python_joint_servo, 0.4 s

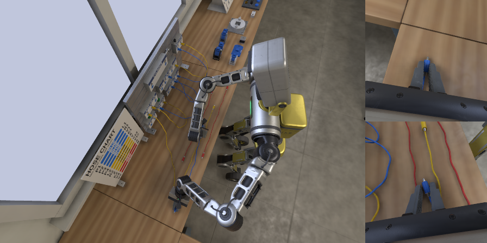R joints 86 -15 -123 71 -76 98 9, 337 -13 19, -17 -62 -77, -96 26 1, 17. L joints 89 65 -125 98 -135 75 -53, 430 496 16, 17 62 -76, 96 -27 0, 12. Torso joints 362. Base. Camera 329 456 1155, 11 -39 -91, -99 -14 -6
right.servo_j([1.503, -0.257, -2.140, 1.243, -1.326, 1.712, 0.152])
right.gripper.move(0.017)
left.servo_j([1.555, 1.136, -2.174, 1.709, -2.358, 1.304, -0.929])
left.gripper.move(0.012)
torso.move(0.362)
base.move(0.000, 0.000, 0.000)

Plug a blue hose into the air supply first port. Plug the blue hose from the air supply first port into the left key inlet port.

right.servo_j([1.493, -0.261, -2.146, 1.233, -1.331, 1.707, 0.150])
left.servo_j([1.553, 1.134, -2.174, 1.706, -2.358, 1.300, -0.929])
left.gripper.move(0.000)
